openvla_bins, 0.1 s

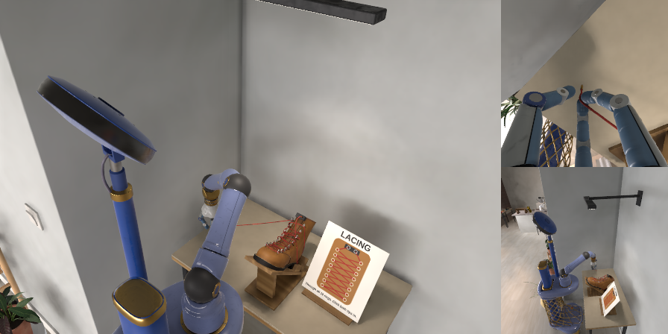R -172 275 1848, -3 83 56, 94 20 -26, 8, tips 0 -25 147, 6 0 141, -5 0 141. Base. Camera 2174, 2 -82 -57

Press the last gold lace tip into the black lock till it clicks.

127 128 131 128 129 129 8 128 128 128 128 128 128 128 128 128 128 128 128
